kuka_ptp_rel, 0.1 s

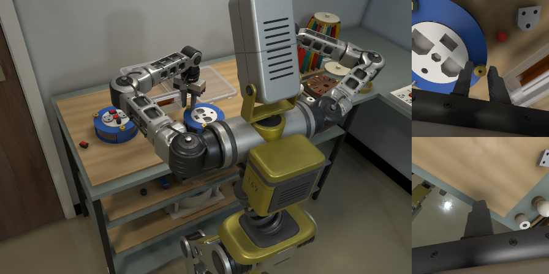R joints 120 70 -104 115 -75 99 -6, 371 -310 983, 0 0 -100, 78 -63 0, 0. L joints 94 17 -89 88 93 -92 -163, 453 28 905, 0 0 -100, 80 60 0, 25. Torso joints 331. Base. Camera -512 498 1705, 65 -38 -66, -44 -89 7

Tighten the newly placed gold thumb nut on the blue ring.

L: PTP_REL {A1 -0.20, A2 0.10, A3 0.17, A4 0.11, A5 -0.17, A6 0.16, A7 7.92}
